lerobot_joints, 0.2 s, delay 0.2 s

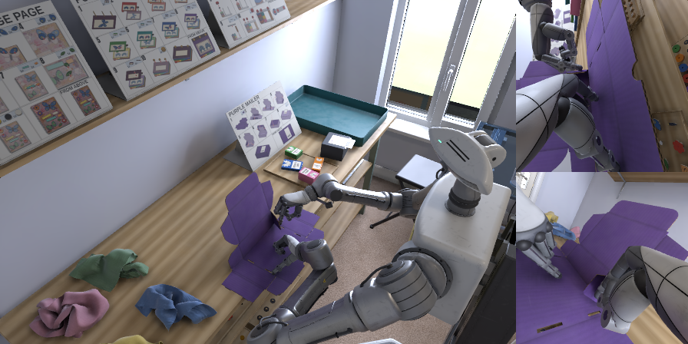R joints 17 31 -26 112 56 -43 -9, 614 -98 38, 22 47 -86, 62 61 49, 0, tips 23 48 87, 18 53 135, 7 47 80, -10 43 72. L joints 40 34 -83 118 -13 -79 30, 542 48 11, 57 39 -72, -57 82 -1, 75, tips 9 10 133, 16 -115 133, 7 -47 80, -10 -43 71. Torso joints 719. Base. Camera 36 859 1172, 46 -64 -62, -82 -58 -1
{"right_j1.pos": 16.6, "right_j2.pos": 31.4, "right_j3.pos": -26.5, "right_j4.pos": 111.5, "right_j5.pos": 55.6, "right_j6.pos": -43.0, "right_j7.pos": -9.0, "right_grip.pos": 0, "right_thumb_x.pos": 22.5, "right_thumb_y.pos": 47.7, "right_thumb_z.pos": 86.6, "right_index_x.pos": 18.4, "right_index_y.pos": 52.8, "right_index_z.pos": 134.8, "right_middle_x.pos": 6.6, "right_middle_y.pos": 47.0, "right_middle_z.pos": 80.4, "right_ring_x.pos": -10.4, "right_ring_y.pos": 43.0, "right_ring_z.pos": 71.7, "left_j1.pos": 40.3, "left_j2.pos": 33.8, "left_j3.pos": -83.0, "left_j4.pos": 118.1, "left_j5.pos": -12.8, "left_j6.pos": -79.3, "left_j7.pos": 30.1, "left_grip.pos": 72, "left_thumb_x.pos": 8.7, "left_thumb_y.pos": 10.3, "left_thumb_z.pos": 132.9, "left_index_x.pos": 16.4, "left_index_y.pos": -114.8, "left_index_z.pos": 133.2, "left_middle_x.pos": 6.7, "left_middle_y.pos": -47.1, "left_middle_z.pos": 80.4, "left_ring_x.pos": -10.3, "left_ring_y.pos": -43.0, "left_ring_z.pos": 71.3, "t1.pos": 719.0, "forward.pos": 0.0, "left.pos": 0.0, "turn_left.pos": 0.0}

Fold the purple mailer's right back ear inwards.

{"right_j1.pos": 29.3, "right_j2.pos": 41.8, "right_j3.pos": -23.2, "right_j4.pos": 98.9, "right_j5.pos": 85.9, "right_j6.pos": -60.5, "right_j7.pos": -8.7, "right_grip.pos": 0, "right_thumb_x.pos": 22.5, "right_thumb_y.pos": 47.9, "right_thumb_z.pos": 87.4, "right_index_x.pos": 18.7, "right_index_y.pos": 52.5, "right_index_z.pos": 135.1, "right_middle_x.pos": 7.1, "right_middle_y.pos": 47.2, "right_middle_z.pos": 80.5, "right_ring_x.pos": -10.4, "right_ring_y.pos": 43.0, "right_ring_z.pos": 71.6, "left_j1.pos": 41.0, "left_j2.pos": 33.2, "left_j3.pos": -83.2, "left_j4.pos": 117.3, "left_j5.pos": -10.3, "left_j6.pos": -80.1, "left_j7.pos": 28.9, "left_grip.pos": 73, "left_thumb_x.pos": 8.8, "left_thumb_y.pos": 9.8, "left_thumb_z.pos": 133.3, "left_index_x.pos": 27.4, "left_index_y.pos": -120.0, "left_index_z.pos": 131.2, "left_middle_x.pos": 6.4, "left_middle_y.pos": -47.4, "left_middle_z.pos": 80.3, "left_ring_x.pos": -10.3, "left_ring_y.pos": -43.0, "left_ring_z.pos": 71.3, "t1.pos": 718.1, "forward.pos": -0.1, "left.pos": 0.0, "turn_left.pos": 0.0}
